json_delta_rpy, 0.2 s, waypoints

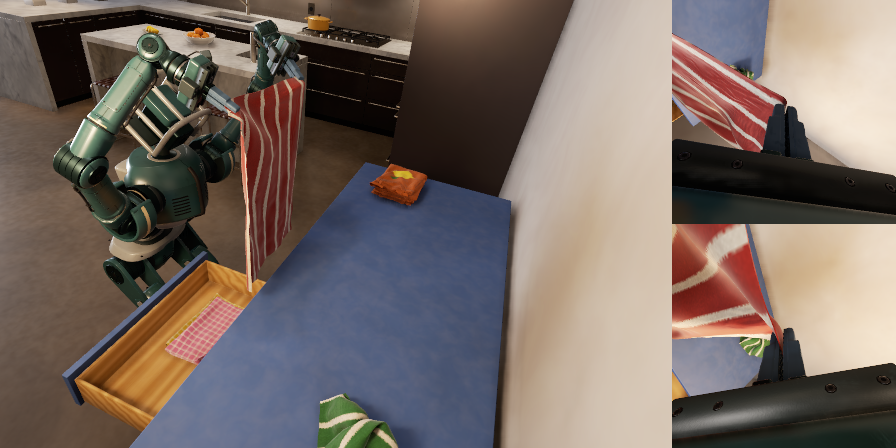R 418 -169 1428, 88 9 -47, 47 0 88, 2. L 420 170 1426, 78 -47 -42, 47 0 88, 2. Base. Camera 938 -928 1761, -25 78 -57, 93 37 10

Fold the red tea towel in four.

{"right": {"position": {"x": -12.5, "y": 0.8, "z": -21.4}, "rotation": {"roll": 0.0, "pitch": 3.4, "yaw": 0.0}, "grip": 0.00}, "left": {"position": {"x": -12.4, "y": -0.2, "z": -20.5}, "rotation": {"roll": 0.1, "pitch": 3.2, "yaw": 0.0}, "grip": 0.00}}
